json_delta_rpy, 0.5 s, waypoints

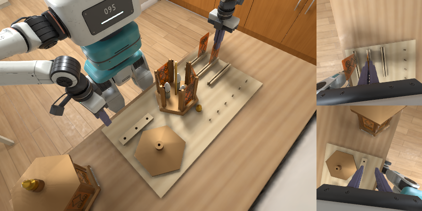R 372 -260 213, 0 0 -100, -98 -18 0, 44. L 382 405 142, 0 0 -100, 100 5 0, 3. Base. Camera 763 -265 781, -43 29 -85, 66 75 -8

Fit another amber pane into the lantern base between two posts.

{"right": {"position": {"x": -0.1, "y": 0.0, "z": 0.0}, "rotation": {"roll": -0.1, "pitch": -0.1, "yaw": 0.0}}, "left": {"position": {"x": -1.4, "y": -12.8, "z": 71.1}, "rotation": {"roll": 0.1, "pitch": -0.2, "yaw": -3.2}, "grip": 0.00}, "base": {"forward": -0.2, "left": 0.1, "turn_left": 0.0}}
